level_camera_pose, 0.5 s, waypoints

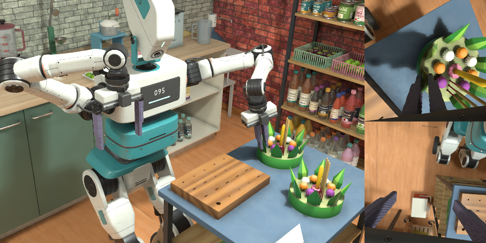R -170 646 1129, 0 100 0, 75 0 66, 128. L 340 838 1441, 24 97 9, 90 -25 35, 12. Base. Camera 1752, 1 46 89, 100 -3 0
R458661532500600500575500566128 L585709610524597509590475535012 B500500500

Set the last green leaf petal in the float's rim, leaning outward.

L585710610523597509590475536027
